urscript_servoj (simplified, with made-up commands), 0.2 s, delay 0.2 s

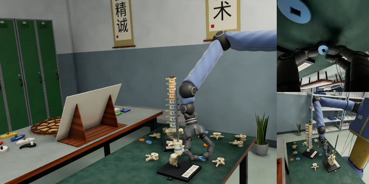R joints 97 21 -127 107 -46 20 -50, 575 1 13, -37 20 -91, -69 -71 12, 22, tips 0 -24 159, 15 24 161, -15 18 159. Torso joints 644. Base. Camera 55 1116 596, 62 -77 -18, -79 -61 -7
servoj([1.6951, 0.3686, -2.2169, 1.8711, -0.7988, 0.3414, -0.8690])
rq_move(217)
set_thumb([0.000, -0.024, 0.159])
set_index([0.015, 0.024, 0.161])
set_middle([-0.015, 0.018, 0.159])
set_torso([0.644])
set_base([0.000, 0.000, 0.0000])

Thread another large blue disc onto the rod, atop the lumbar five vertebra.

servoj([1.7527, 0.4012, -2.1832, 1.9260, -0.8105, 0.3640, -0.7881])
rq_move(242)
set_thumb([0.000, -0.021, 0.158])
set_index([0.015, 0.020, 0.159])
